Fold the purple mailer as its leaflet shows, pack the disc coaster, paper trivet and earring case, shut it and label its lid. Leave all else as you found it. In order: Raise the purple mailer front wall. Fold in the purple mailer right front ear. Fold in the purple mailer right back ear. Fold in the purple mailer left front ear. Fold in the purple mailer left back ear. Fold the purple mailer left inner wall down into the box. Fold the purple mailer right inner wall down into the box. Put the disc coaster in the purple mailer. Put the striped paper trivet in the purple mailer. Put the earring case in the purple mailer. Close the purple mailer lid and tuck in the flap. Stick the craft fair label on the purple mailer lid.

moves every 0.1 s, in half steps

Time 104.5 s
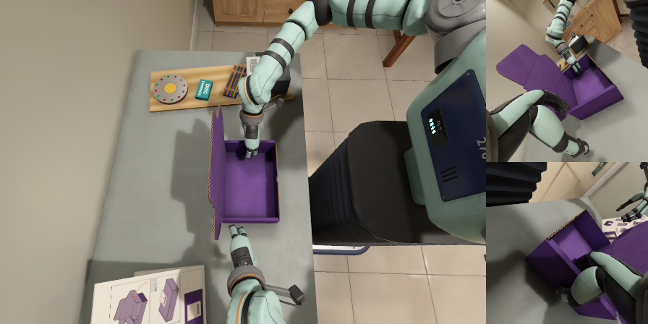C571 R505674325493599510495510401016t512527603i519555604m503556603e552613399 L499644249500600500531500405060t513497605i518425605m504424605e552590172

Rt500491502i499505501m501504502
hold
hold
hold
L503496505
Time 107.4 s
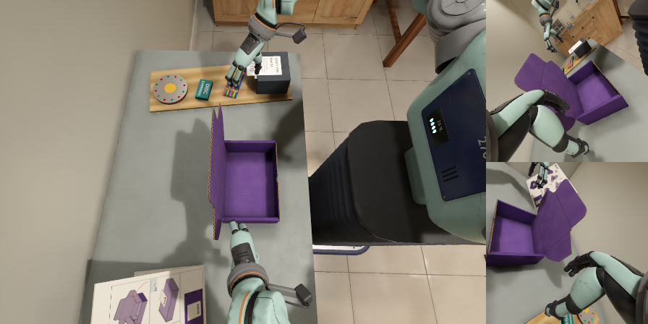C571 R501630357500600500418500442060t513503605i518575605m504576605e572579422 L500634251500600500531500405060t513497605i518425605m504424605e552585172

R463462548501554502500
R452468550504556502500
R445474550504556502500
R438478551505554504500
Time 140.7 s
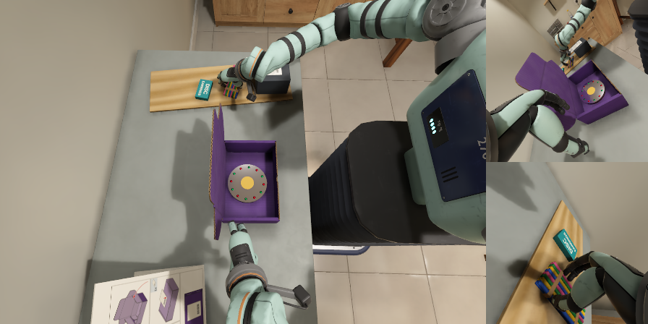C571 R490675383509596525405501531036t511516604i517565605m503564604e573629403 L499634250500600500531500405060t513497605i518425605m504424605e552590173

hold
R503500501
R500488500
R496472501
R486458500t503520495i500485497m501494499
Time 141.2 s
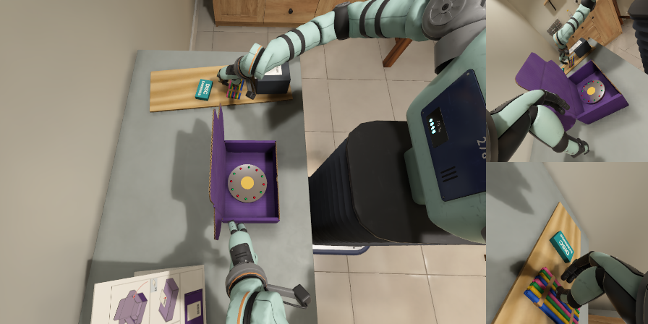C571 R489673383509597525405501531015t513529602i517554603m503560604e572629403 L499634251500600500531500405060t513497605i518425605m504424605e552590173

R477448499t499489503i501507503m500501502
R482442498i501510503e475478503
R492460498
R500484500t500494501m500501500
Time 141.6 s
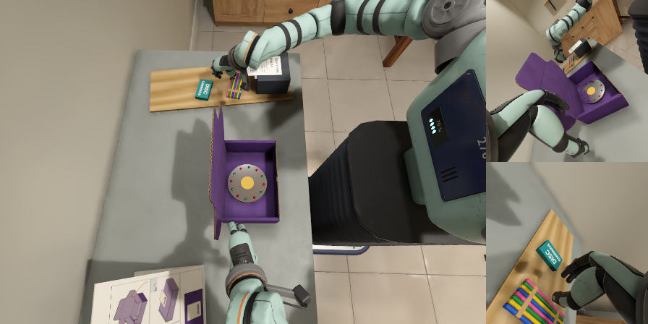C571 R485662382508597525405500531028t512519605i518560605m503560606e568625404 L499634250500600500531500405060t513497605i518425605m504424605e552590173

hold
hold
R504500499498498501500t500497500i500502500m500503500
R509502499496496501500t500492500i500508500m500508500
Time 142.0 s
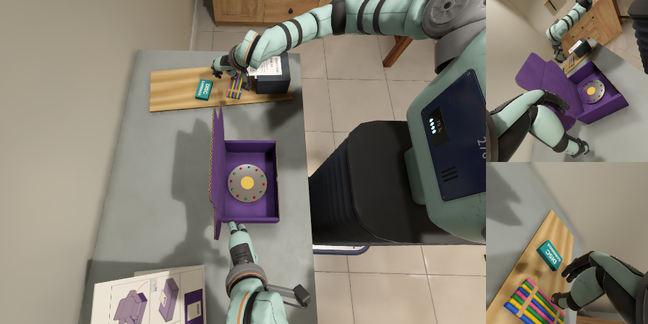C571 R486663382508597524405500530031t513518605i518561605m503561605e568625404 L499634251500600500531500405060t513497605i518425605m504424605e552590173

R510502498494496502500t500486500i500513500m500513500
R510502498494496502500t500486500i500513500m500513500
R512504499496496501500
R510504498496496501500
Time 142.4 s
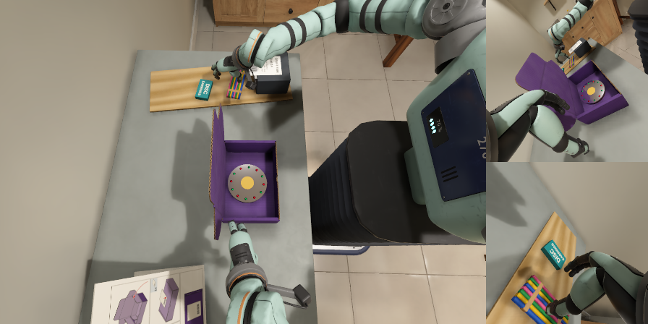C571 R488664382506598520404501527060t512503605i518576605m503576605e571625406 L499634251500600500531500405060t513497605i518425605m504424605e552590173

R510504498494496502500
R510504498494496502500
R510502498495496503500
R509502499495496503500
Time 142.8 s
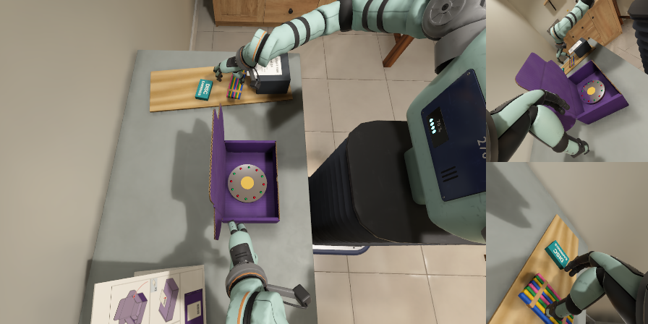C571 R490665381504599516403500523062t512502605i518576605m503576605e574625407 L499634251500600500531500405060t513497605i518425605m504424605e552590173

R510506500496496501500
R510510498496496501500
R510520498
R512530499
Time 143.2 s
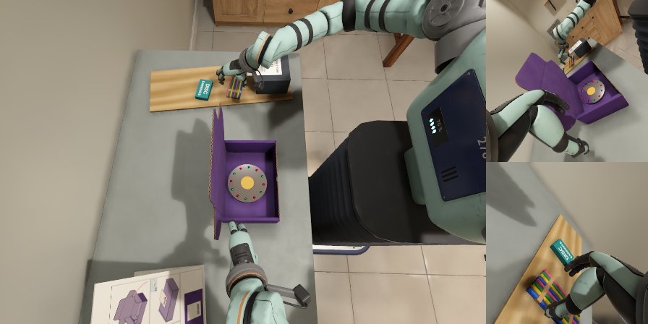C571 R492670381503599514402500521062t512502605i518576605m503577605e577626408 L499634251500600500531500405060t513497605i518425605m504424605e552590173

R510532500
R506530501
R504524499
R503516501
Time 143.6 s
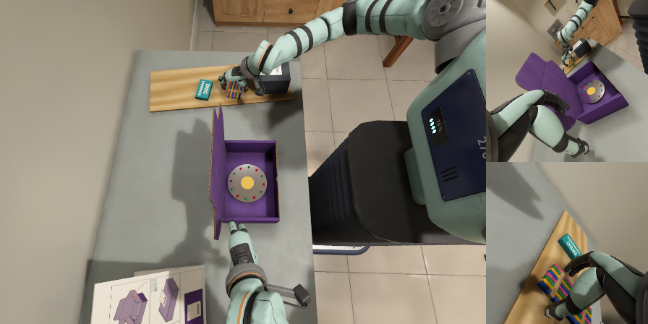C571 R492676381503599514402500521062t512502605i518576605m503577605e579628407 L499634251500600500531500405060t513497605i518425605m504424605e552590173

R503508501
hold
hold
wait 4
R501498497
